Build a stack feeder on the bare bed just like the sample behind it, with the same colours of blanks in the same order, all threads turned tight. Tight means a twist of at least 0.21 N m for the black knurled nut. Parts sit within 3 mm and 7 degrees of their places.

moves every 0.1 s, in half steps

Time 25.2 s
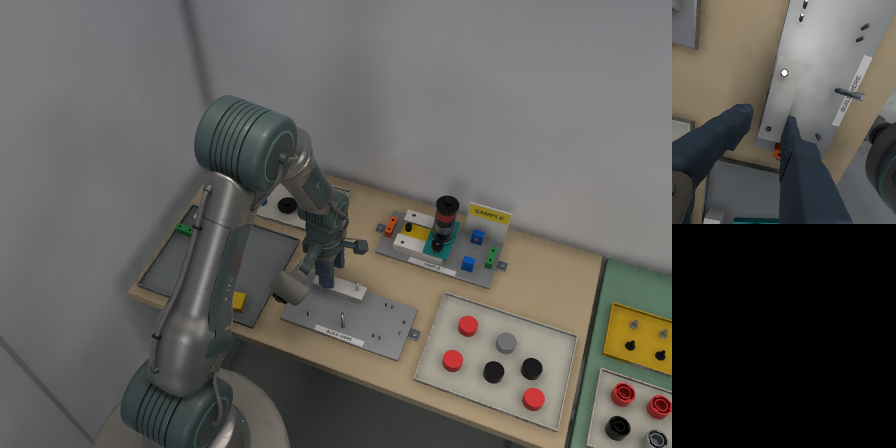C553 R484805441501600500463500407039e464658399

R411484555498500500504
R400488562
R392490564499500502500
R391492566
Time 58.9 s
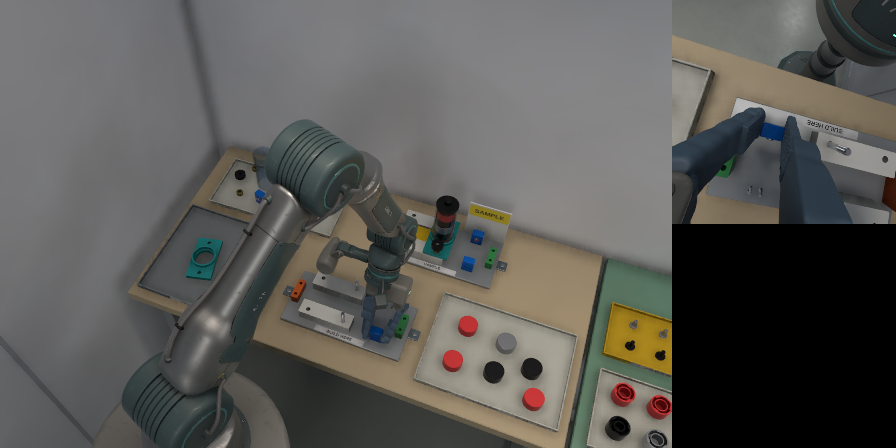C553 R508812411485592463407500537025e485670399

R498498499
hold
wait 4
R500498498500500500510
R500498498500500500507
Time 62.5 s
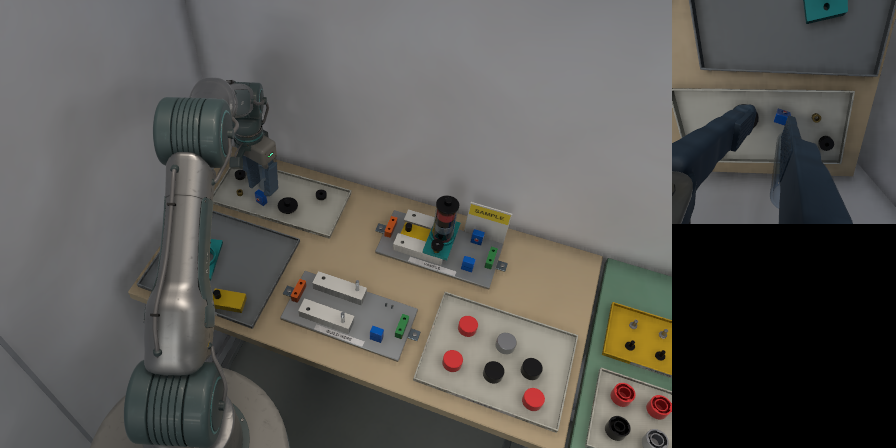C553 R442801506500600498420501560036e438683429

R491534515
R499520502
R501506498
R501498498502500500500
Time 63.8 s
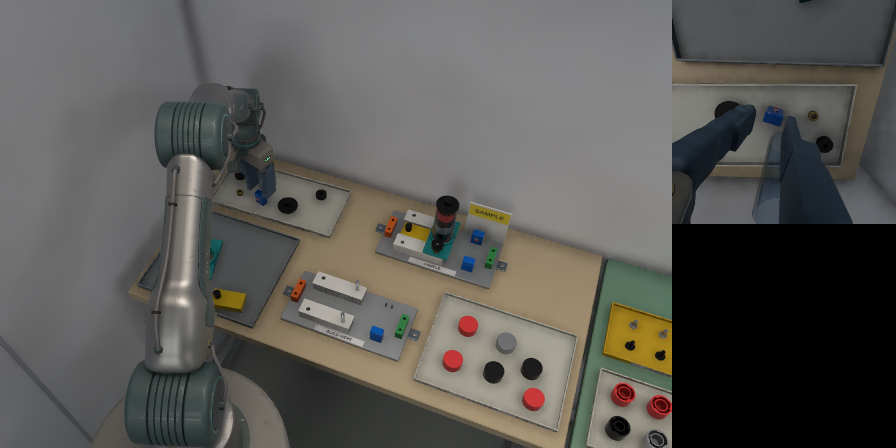C553 R441806509500600500420500560036e437686431

hold
hold
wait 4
R500516498502502500500
R500534498502504500500
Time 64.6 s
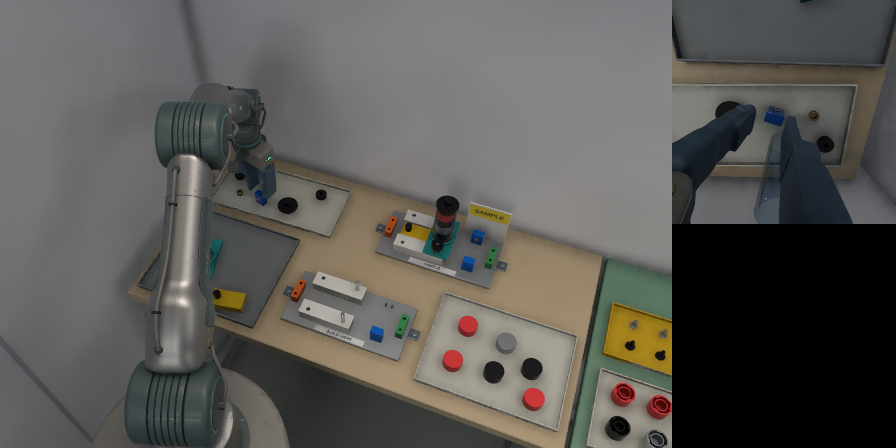C553 R441807509500600500420500560036e437686431

R501540496500504500500
R503530497
R503514495
R501504496500500500464
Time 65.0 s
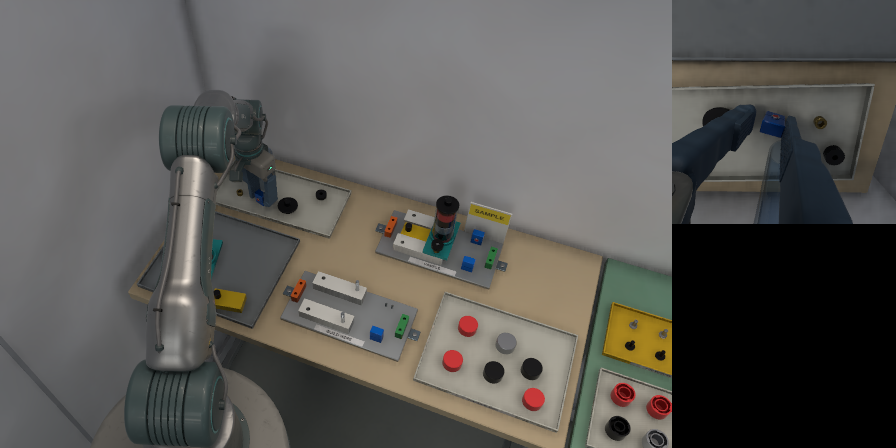C553 R441814509500600500421500562036e437690433

hold
hold
R501498498
R501494498
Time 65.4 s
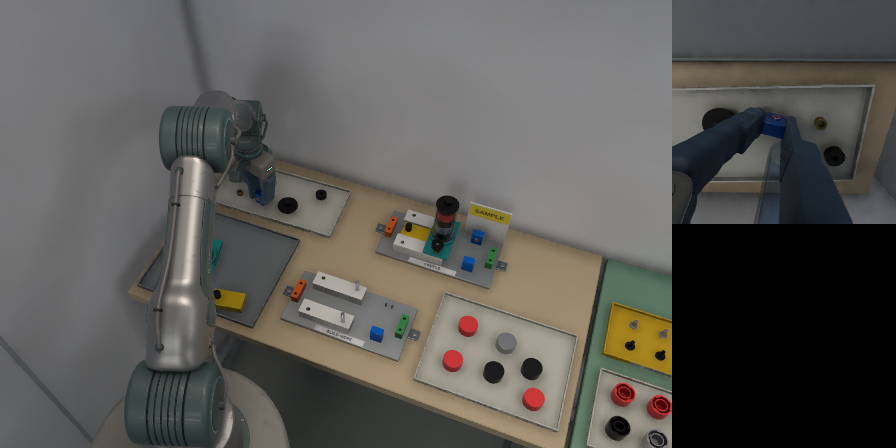C553 R441814509500600500421500562025e437690433

R501474496
R503448495
R511420487502498500500
R521408476500494500500
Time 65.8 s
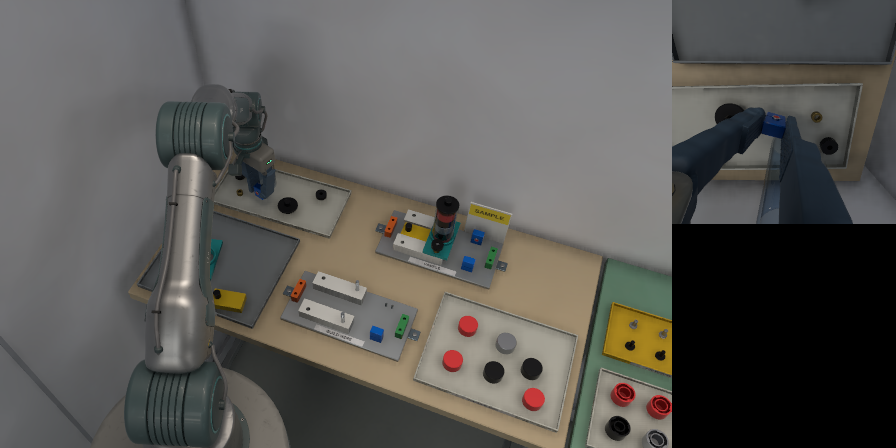C553 R442805508500600500421500561025e438685430

R539410457500494500500
R557422441498494500500
R575438422498492500500
R587452411498492500500
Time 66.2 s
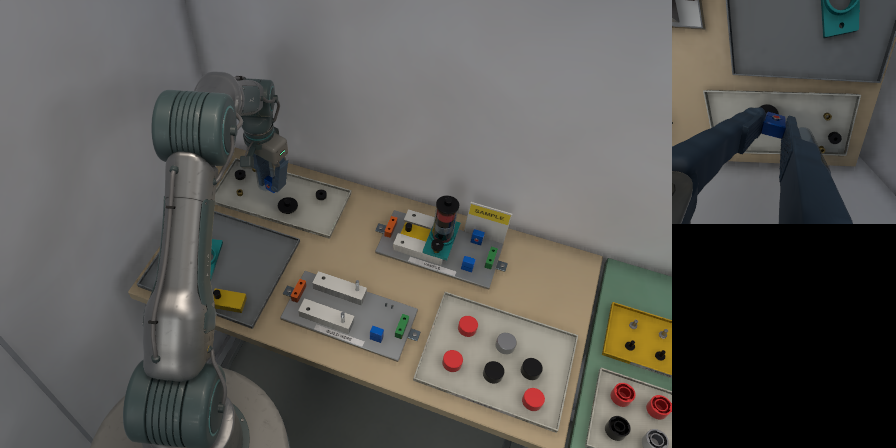C553 R452790497500600501418500557025e443670419

R592466403498492500500
R595476402498490500500
R595484400500490500500
R597490400500490498500
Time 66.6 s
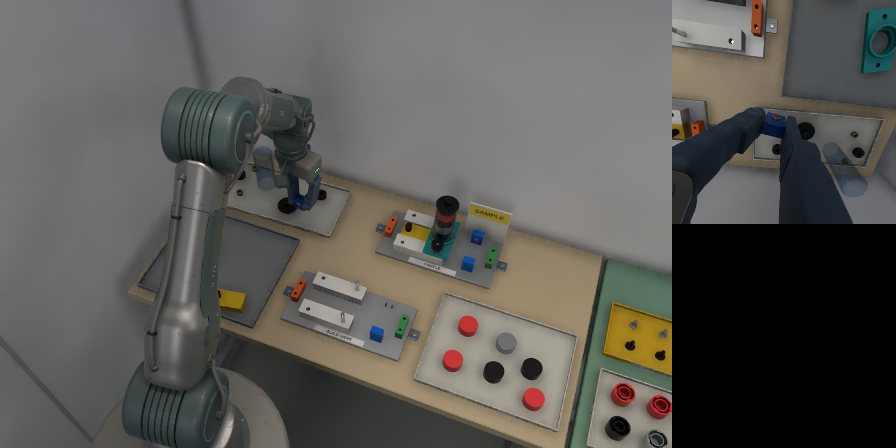C553 R471785478499600501414499552025e451660406

R597496400498492499500
R597500400498490499500
R597506402498490499500
R597510400500490498500
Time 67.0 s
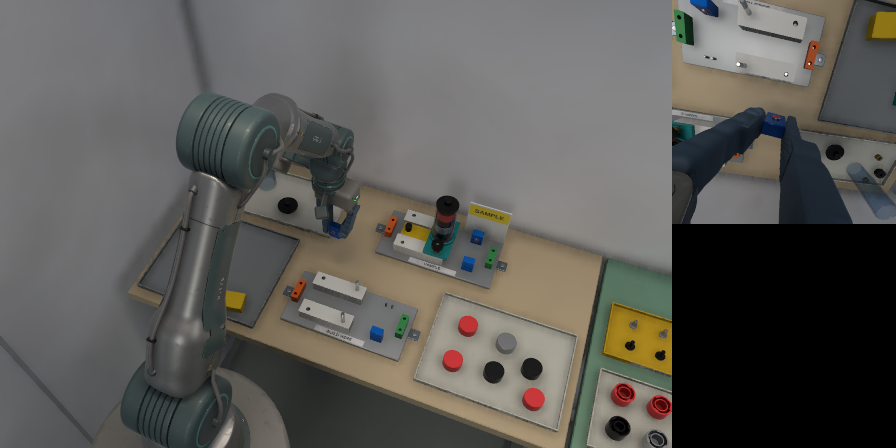C553 R490785458500600501411499546025e460654396

R595518402500492498500
R594526405498492499500
R584542413498492499500
R573556427498492499500
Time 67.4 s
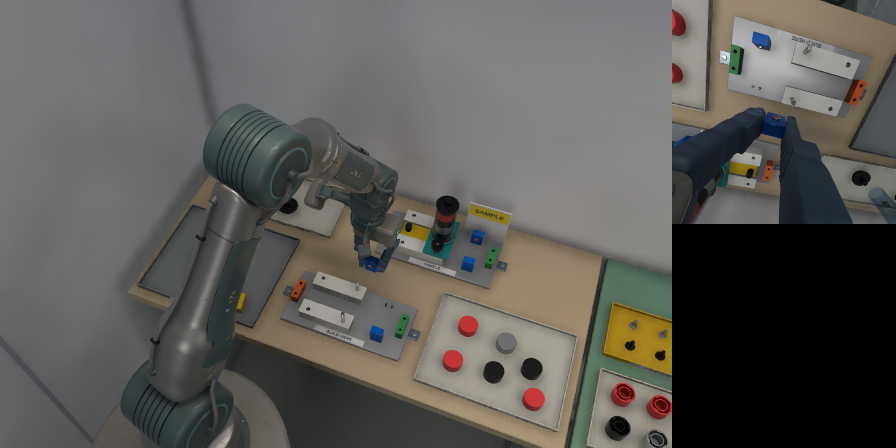C553 R509790440499600501409499540025e470654390

R551570446500494498500
R531576466500496498500
R514568482
R504550493500498498500
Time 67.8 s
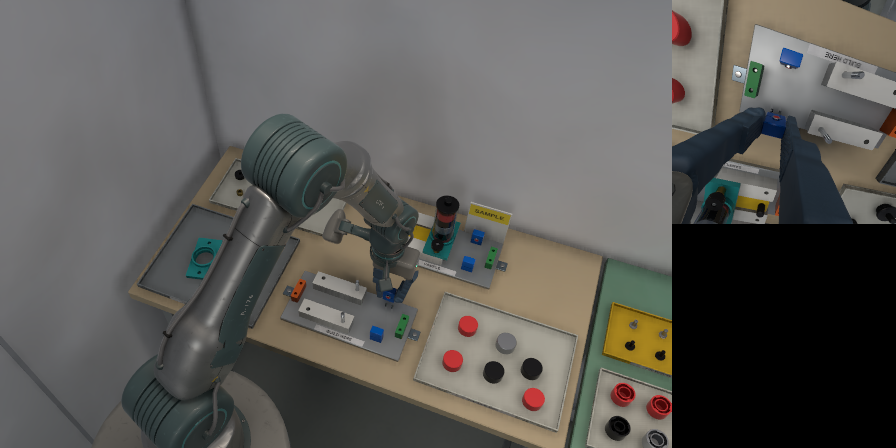C553 R516805432500600500407500538025e480661392

R500524498
hold
hold
R498498500
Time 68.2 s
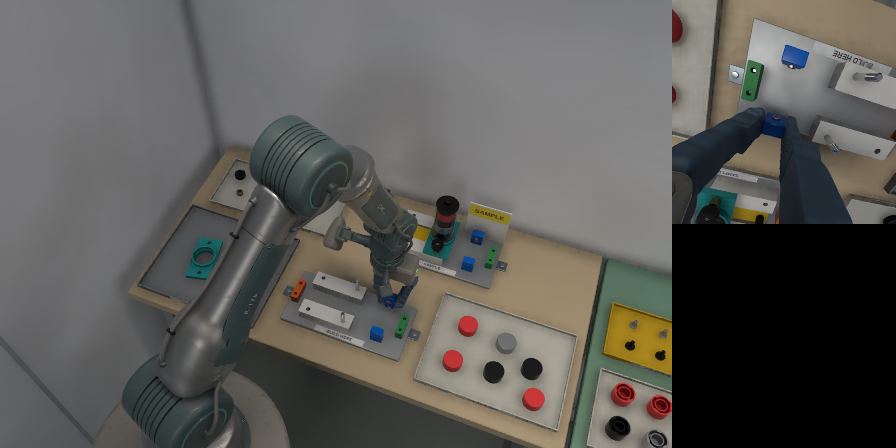C553 R517808432500600500407500537025e481663394

hold
hold
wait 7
R496498499
hold
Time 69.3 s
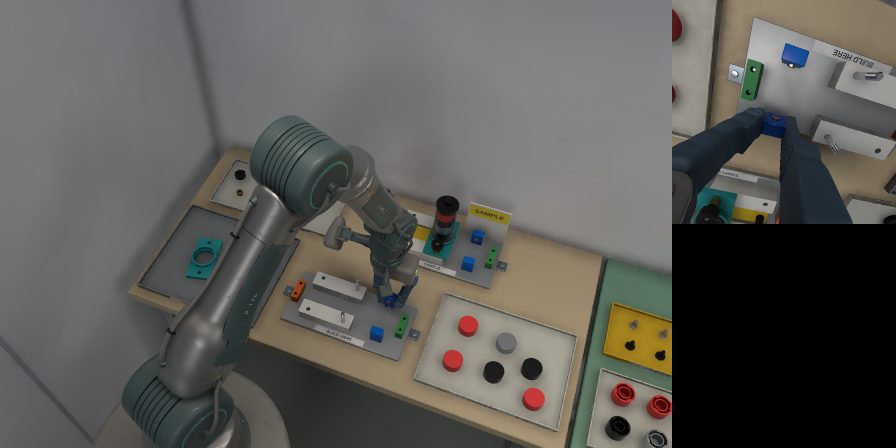C553 R516808432500600500407500537025e481664394

hold
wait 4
R498500500
R498504500
R500508500
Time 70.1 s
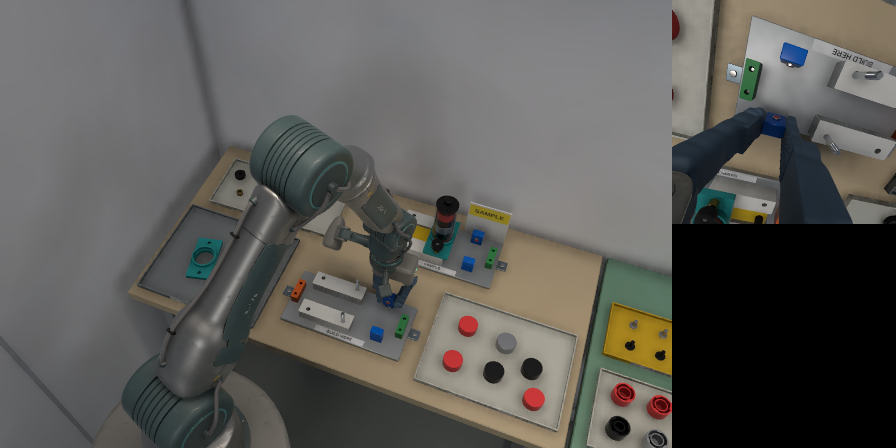C553 R516809432500600500407500537025e481664395

R500508498
R500508498
R498508500
R498508500
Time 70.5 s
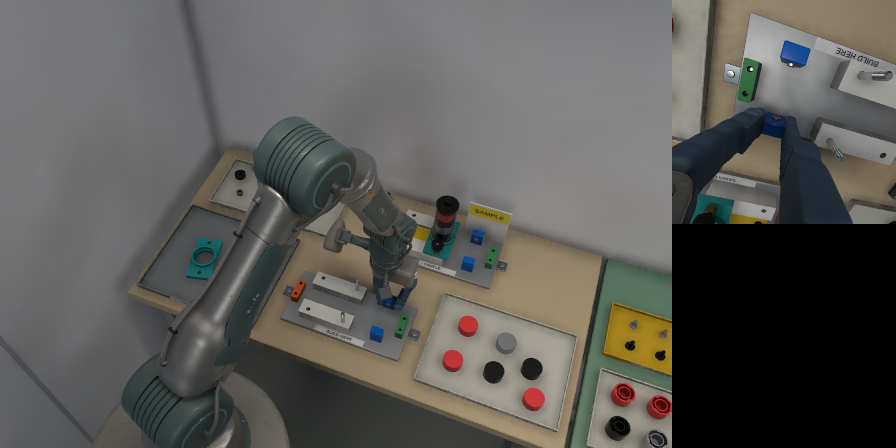C553 R516811432500600500407500537025e482665395

R498506500
R498508500
R498508500
R498498499
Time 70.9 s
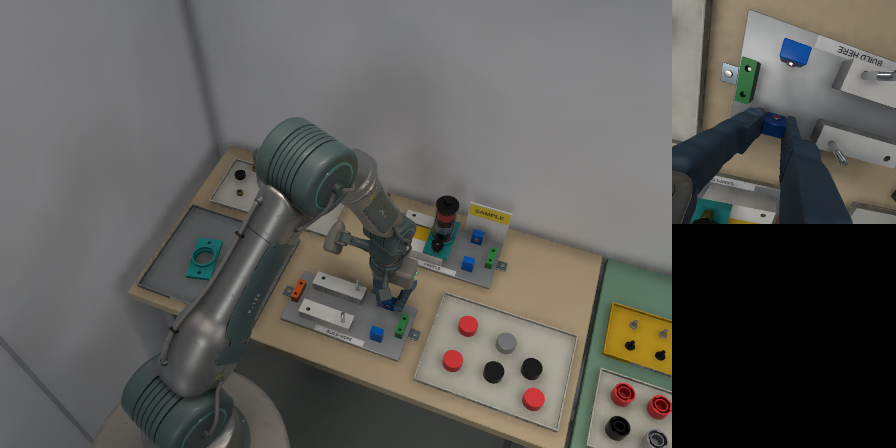C553 R516812432500600500407500537025e483666396

hold
R498498500
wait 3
R498498500500500500510
R498498500500500500507
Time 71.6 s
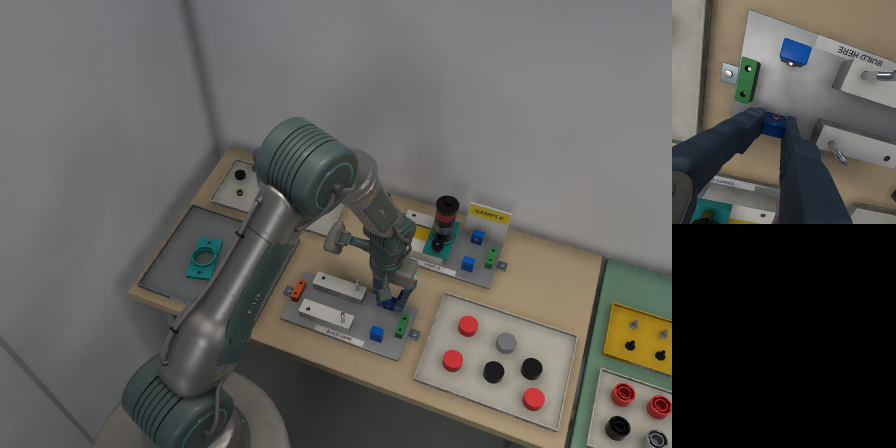C553 R516812432500600500407500537025e483666396

hold
hold
hold
R498496499
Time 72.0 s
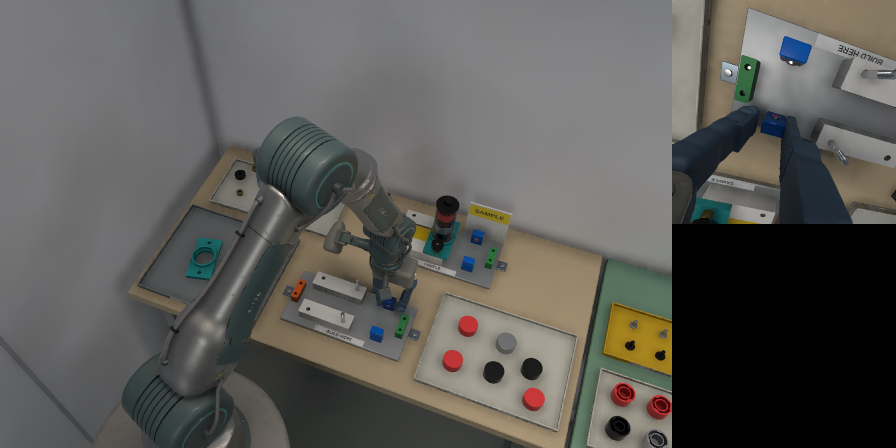C553 R516812432500600500407500537032e483666396

R498492499
R496480499
R498464499
R504456493
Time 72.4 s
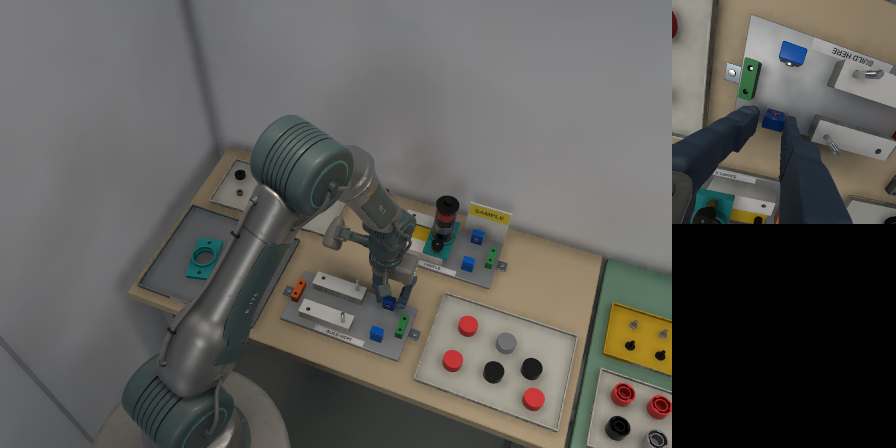C553 R516809432500600500407500537032e481664395

R514460482
R529470466
R547480447500500502518
R565488428
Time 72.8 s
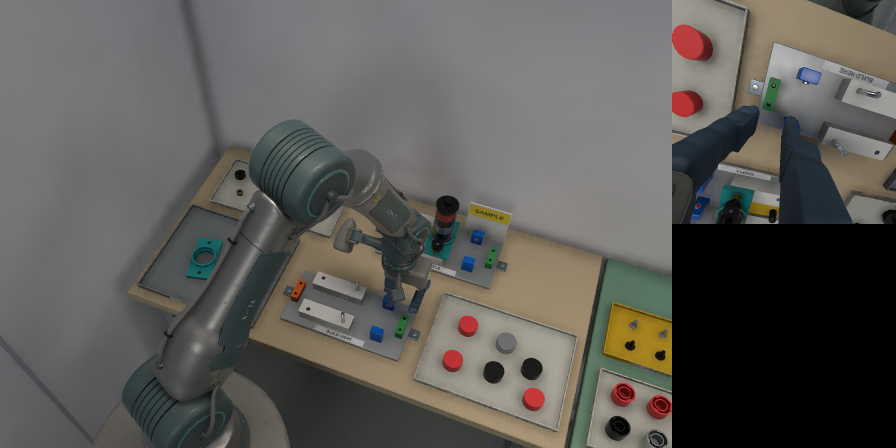C553 R523803424499600500407499537038e482660388

R576494417
R580500414
R578504415
R567510428
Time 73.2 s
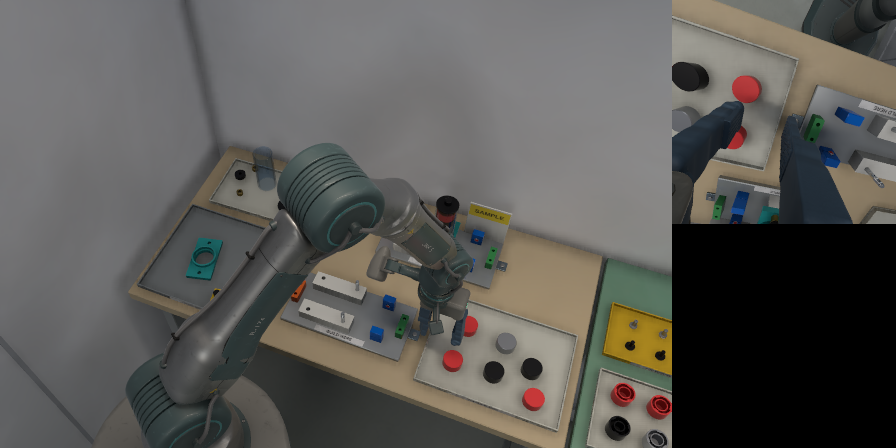C553 R539803407499600501407499537050e491661379

R550516442
R530522464
R514526482
R502520493
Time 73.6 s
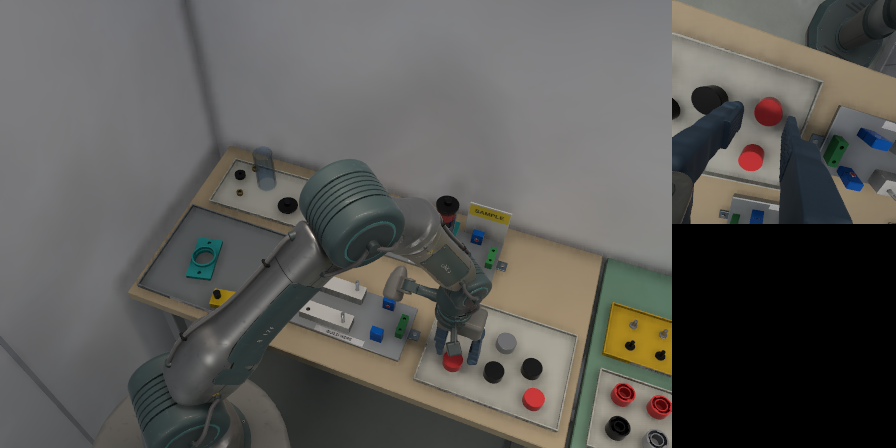C553 R545808401499600500407499537050e497665376

R500510498
hold
hold
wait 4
R495512497
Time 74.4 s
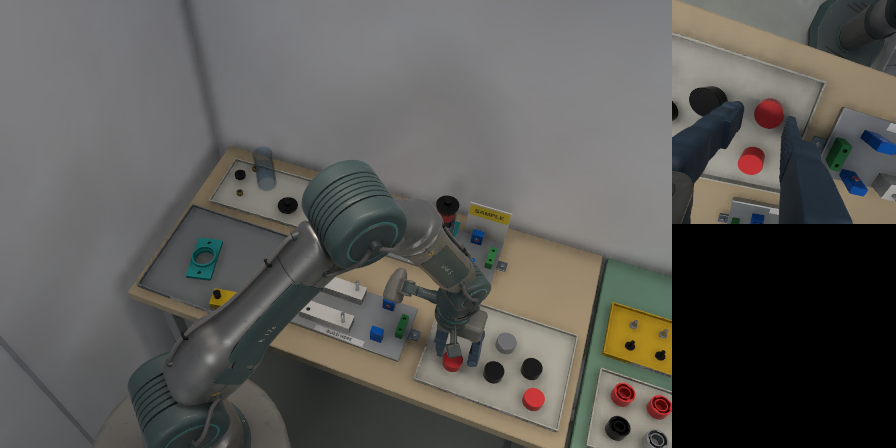C553 R546809401499600500407499537050e498666376

R495526495
R496534493
R501526496
R500514498
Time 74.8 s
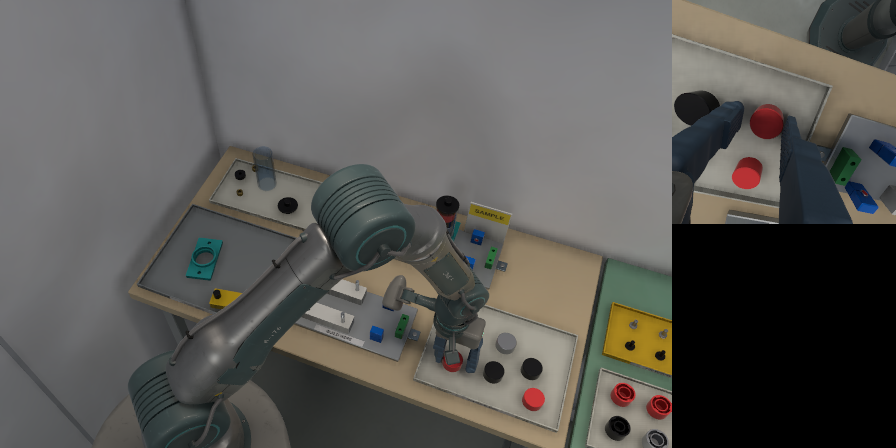C553 R545815400499600500407499537050e501669377

R500504500500500498460
R498496500500500498460
R498496499500500498460
R498496499502500500490
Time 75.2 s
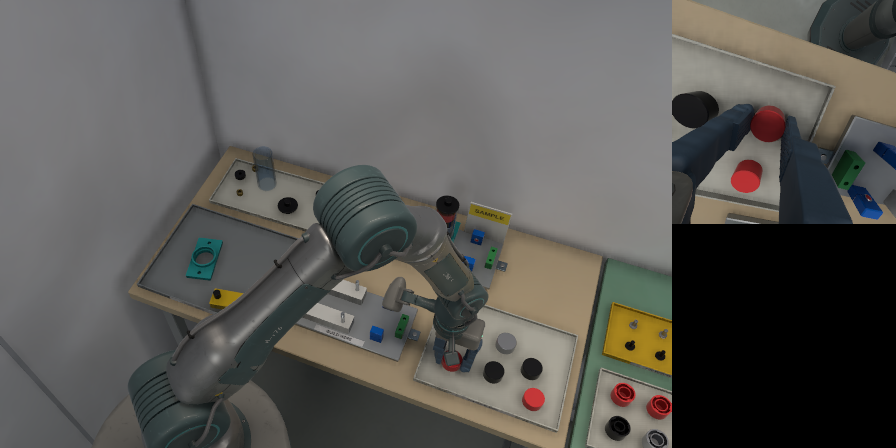C553 R546816400500600500407500537038e501670377

R498494499502500500490
R496478501500500500490
R491460504
R474452513
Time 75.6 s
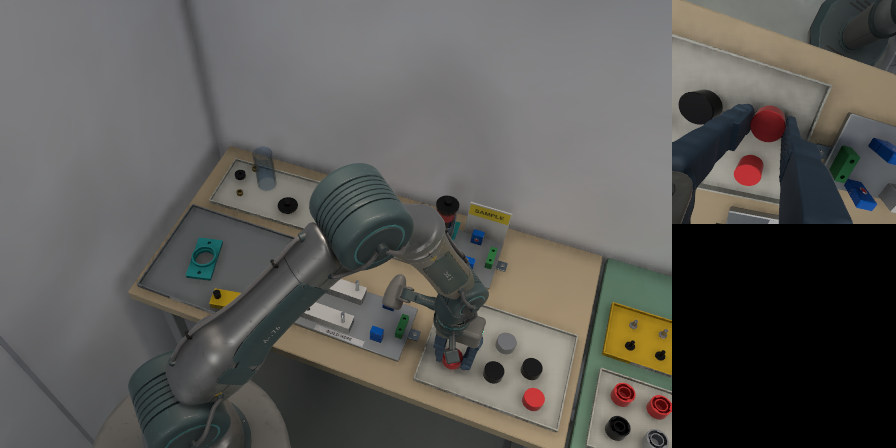C553 R545812400500600500407500537038e499667377

R456456521
R431464538
R412470551
R397476558
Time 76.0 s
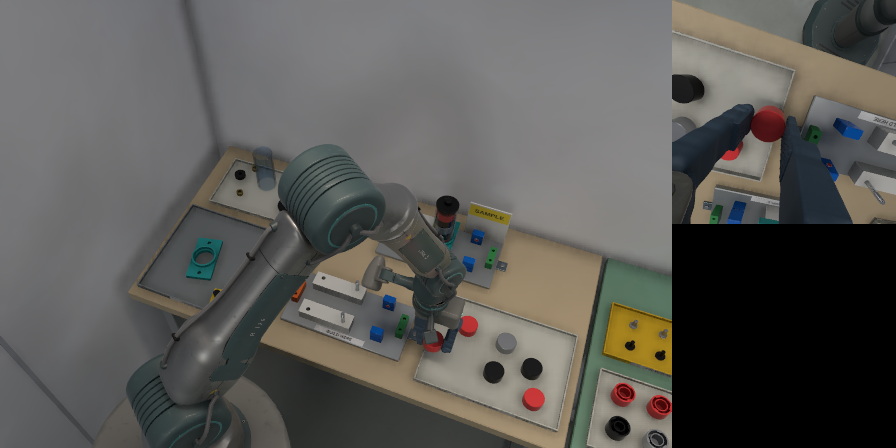C553 R533805407501600500407501537038e489660379

R393480559
R389484560
R389488560
R393492559
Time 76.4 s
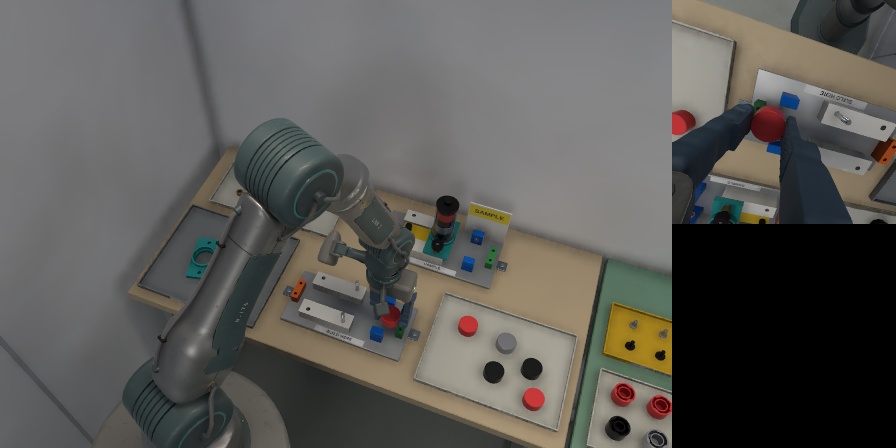C553 R512802420501600500407501537038e477656386

R402498555
R422506544
R442512533
R465520517
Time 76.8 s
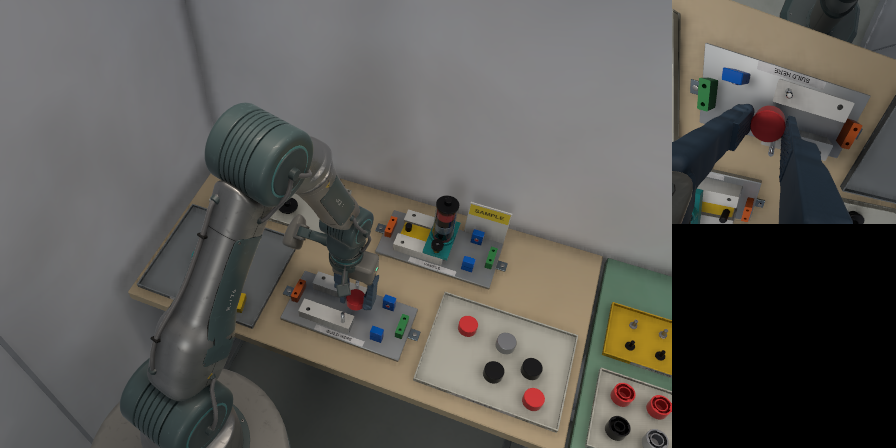C553 R496803429501600500407501537038e468655392

R483524506
R494518501
hold
R500498498
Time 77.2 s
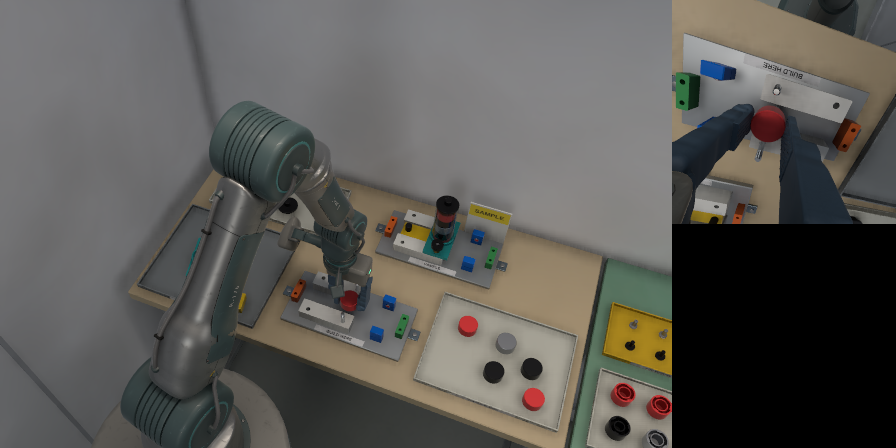C553 R493807431500600500407500537038e469657395

hold
hold
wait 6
R500500500
R500504500500500498500
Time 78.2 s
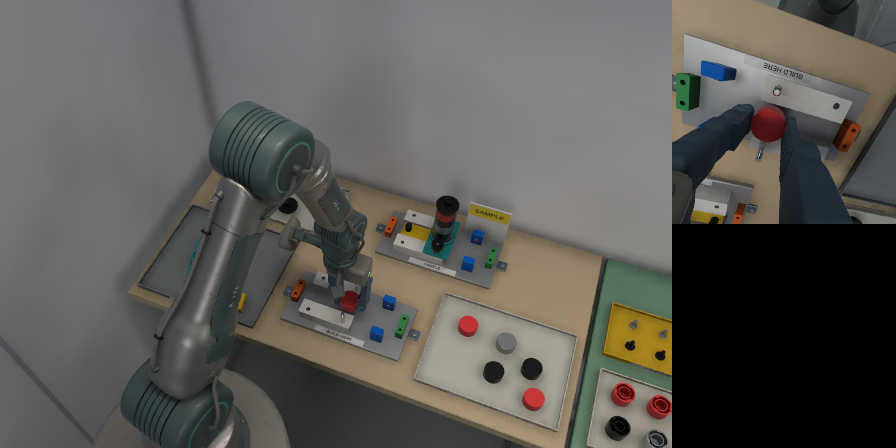C553 R493807430500600500407500537038e469657395

R500508500
R498510499500500498500
R498510499
R500510498
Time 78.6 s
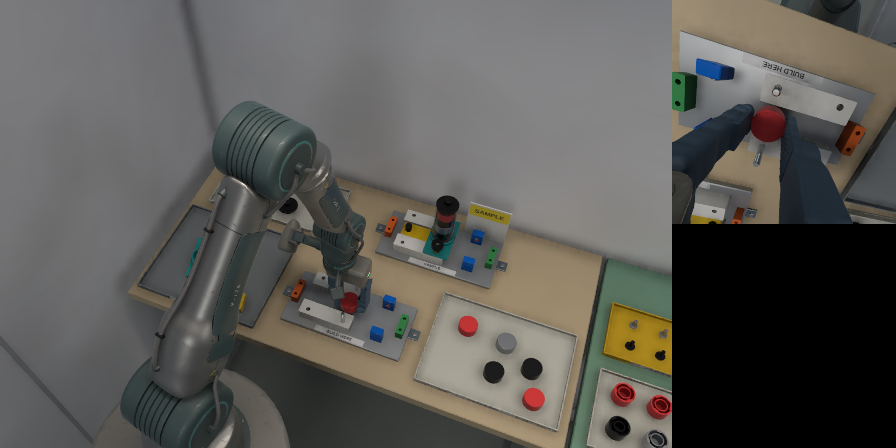C553 R493809431501600500407501537038e470659397

R500510498
R500510498
R498510499
R500510498
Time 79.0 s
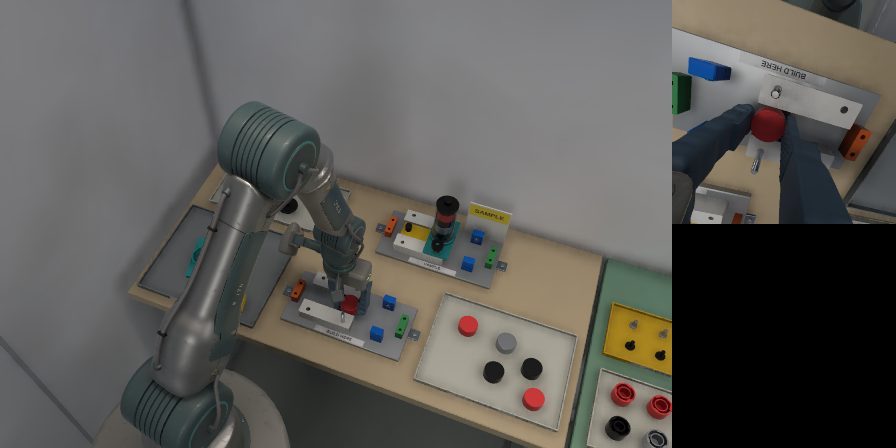C553 R493812431501600500407501537038e471660398

R500510498
R500510498
R498510499
R498510499
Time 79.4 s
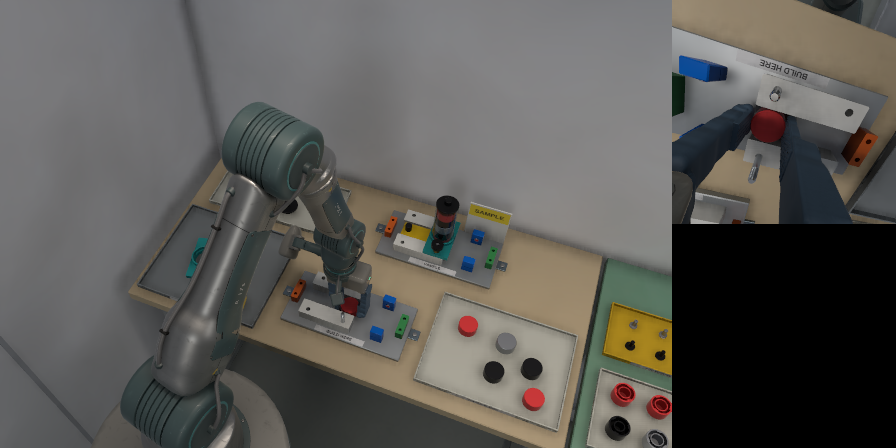C553 R494814431501600500407501537038e472662400

R500508498
R500498498
hold
hold
